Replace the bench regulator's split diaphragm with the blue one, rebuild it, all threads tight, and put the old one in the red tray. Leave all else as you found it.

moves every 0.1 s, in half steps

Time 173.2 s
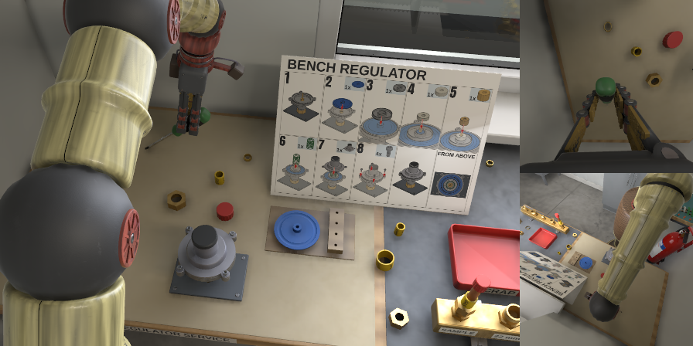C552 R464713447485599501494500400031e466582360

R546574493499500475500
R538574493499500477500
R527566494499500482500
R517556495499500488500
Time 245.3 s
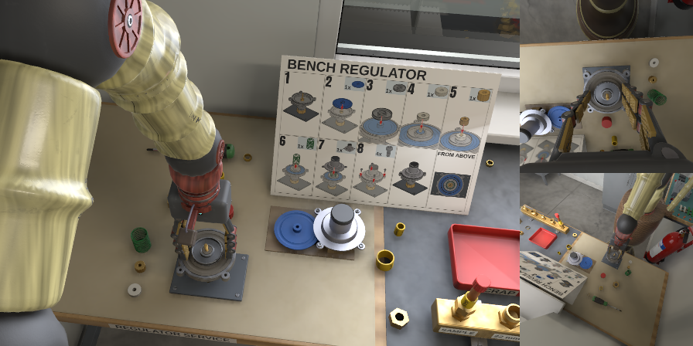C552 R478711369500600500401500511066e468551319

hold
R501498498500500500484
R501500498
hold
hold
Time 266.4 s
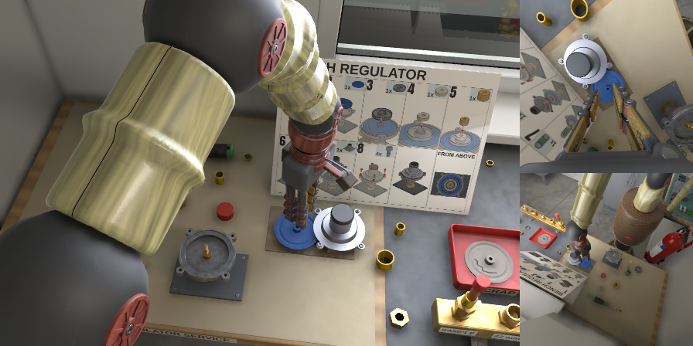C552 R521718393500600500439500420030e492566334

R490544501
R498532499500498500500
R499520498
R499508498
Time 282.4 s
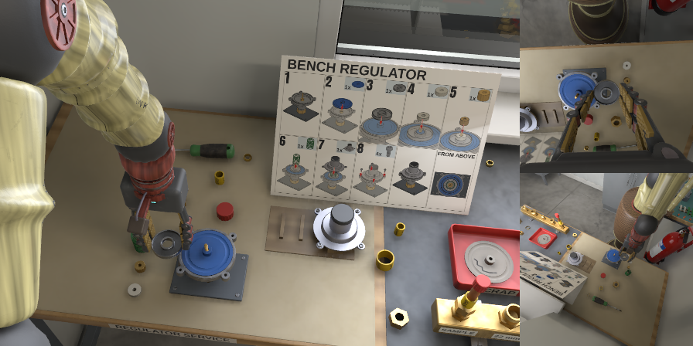C552 R463704369499600500401499511054e459547314

R581474499
R568478497
R551486497501500498500
R539496499
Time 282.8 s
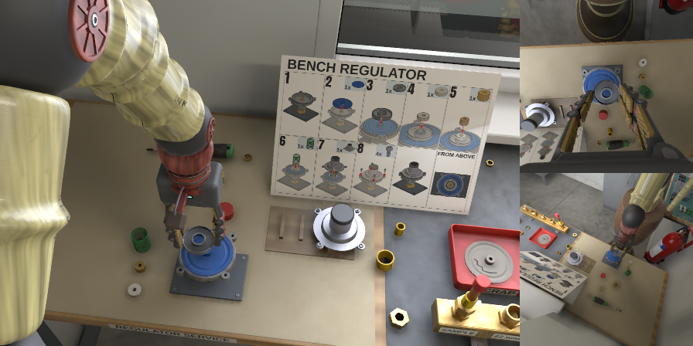C552 R475701369499600500401499511054e465545311

R523506499
R510510499
hold
R499500498
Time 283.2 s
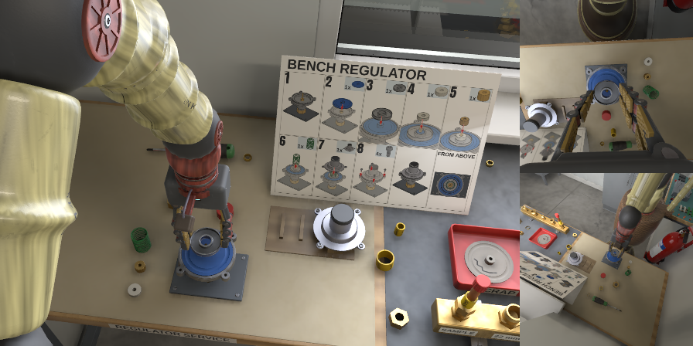C552 R477703369500600500401500511054e466546312

hold
hold
R501498498
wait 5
R500500500
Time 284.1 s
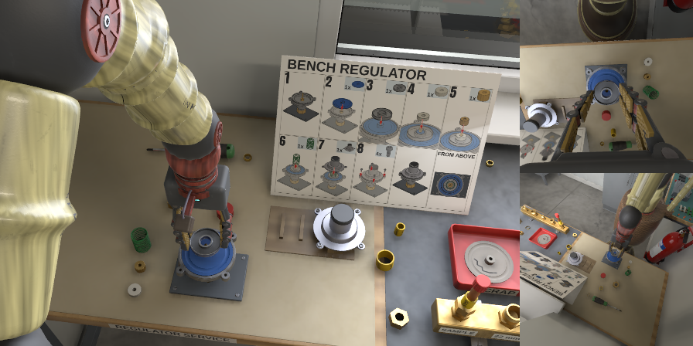C552 R477703369500600500401500511054e466546312

R500502500
R500506500
R501508498
R501508498
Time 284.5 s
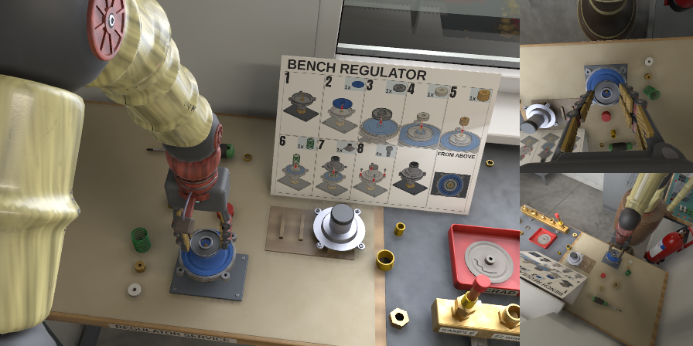C552 R477705370500600500401500511054e466547314

R501508498
R501508498
R501508498
R499508498
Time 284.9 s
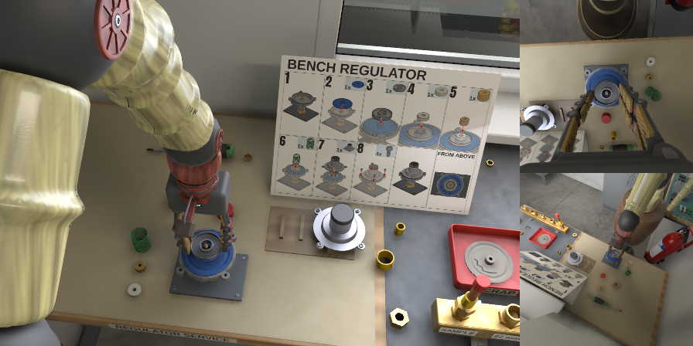C552 R477707370500600500401500511054e467548315

R499508498
R501510498
R501510498
R501510498
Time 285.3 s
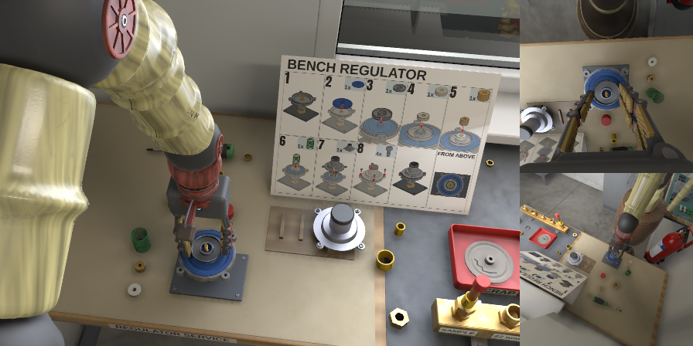C552 R477710369500600500401500511055e467550317

R502508499
R500508500
R500508500
R501504498
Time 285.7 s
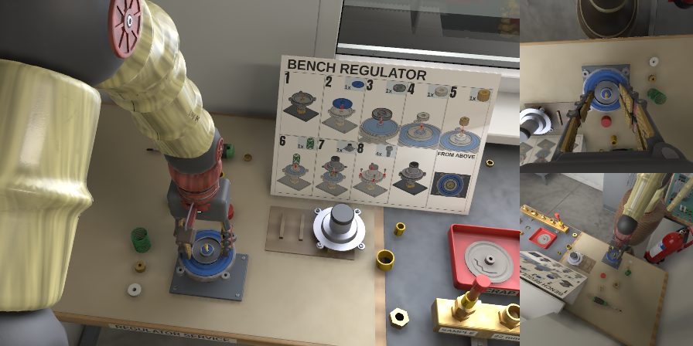C552 R477712370500600500401500511055e467551319

R501500498
hold
hold
R501498498500500500511
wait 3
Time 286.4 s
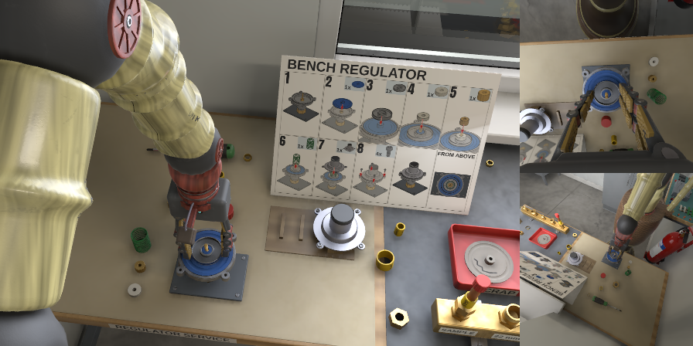C552 R477712370500600500401500511056e468551319

hold
hold
hold
hold
R499476498
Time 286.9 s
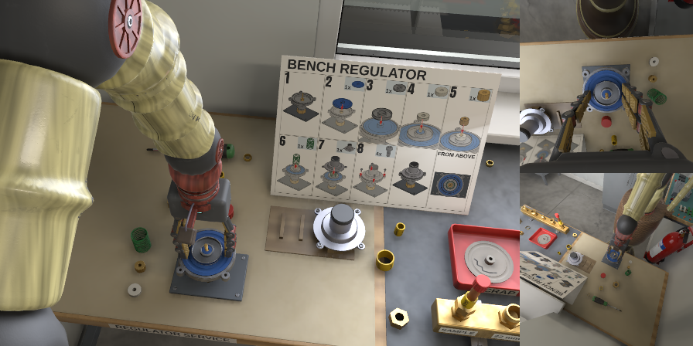C552 R477712370500600500401500511066e468551319

R497458497500500500471
R488450495
R476462488
R456480486
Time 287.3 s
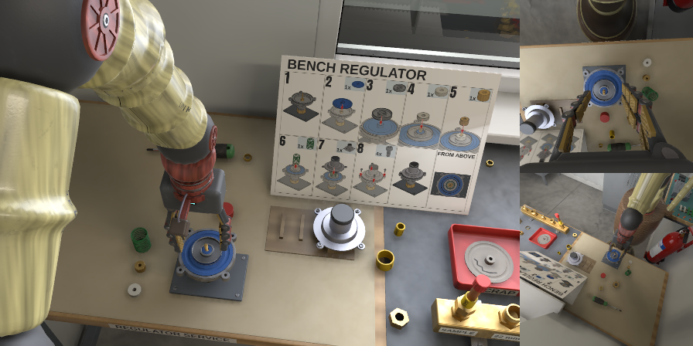C552 R475704369500600500401500511064e465546313

R436494481
R415504475
R402506473
R402514471
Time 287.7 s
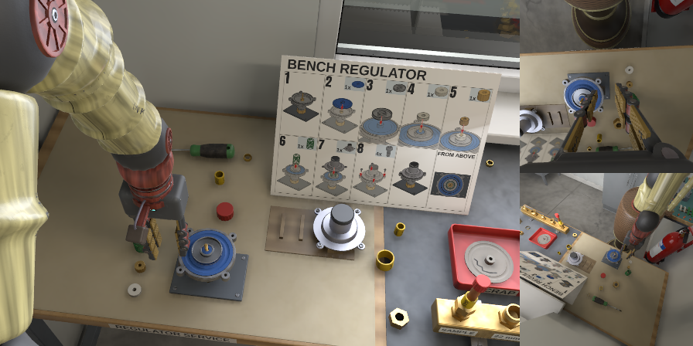C552 R459704365501600500401501511036e458545310

R409520473
R429538477
R452554485
R476570490
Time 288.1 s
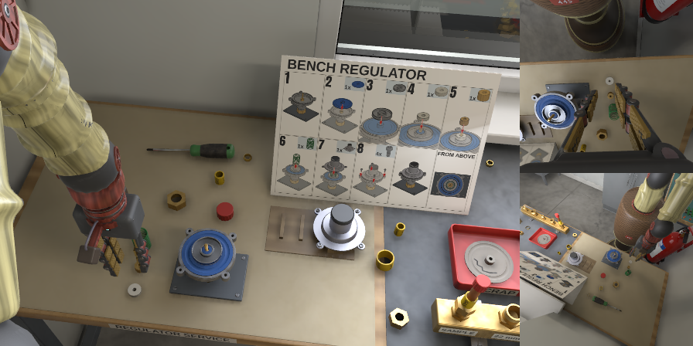C552 R444712360501600500401501511037e450549314

R491574497
R499566496
R501554498
R503536495
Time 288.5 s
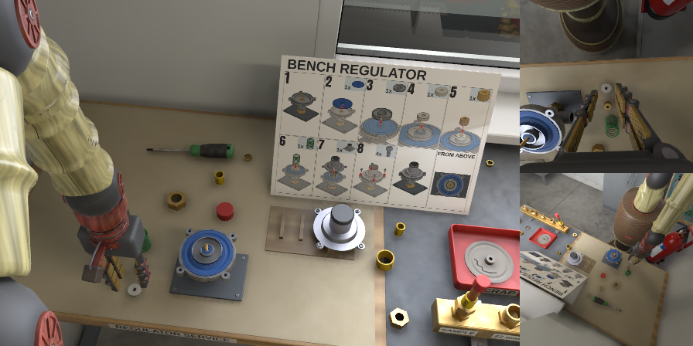C552 R442726360501600500401501511037e448558325

R503522497
R502508499
R501502498
hold
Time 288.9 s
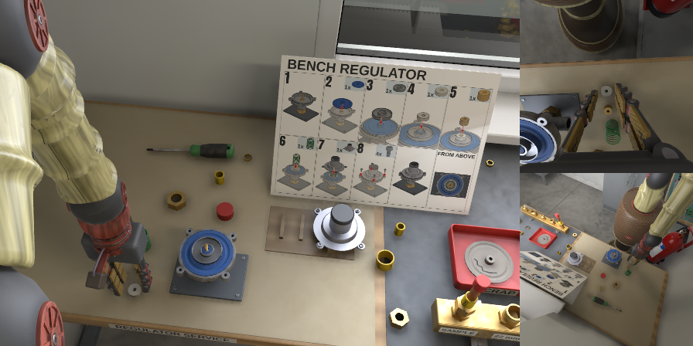C552 R442729360500600500401500511037e448560327

hold
hold
R501506498
R501516498
R501518498
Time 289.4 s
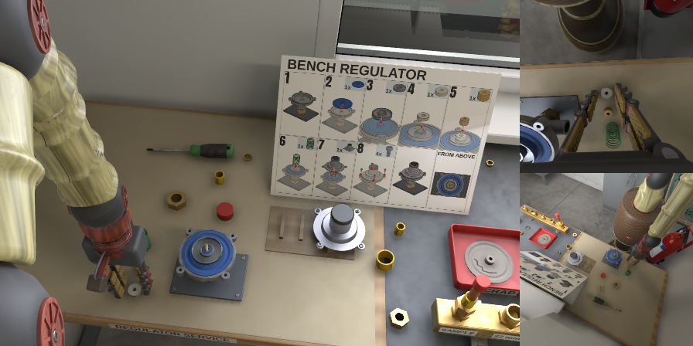C552 R442732360500600500401500511037e447562329

R502510499
R502502499
hold
hold
R501498498500502500482
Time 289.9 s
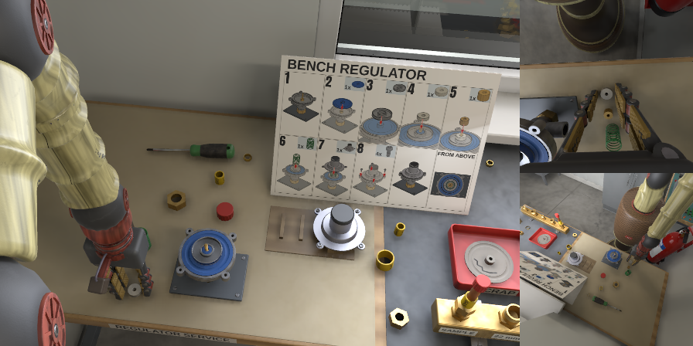C552 R442733360500600500401500511037e447563330

hold
hold
R501498498
hold
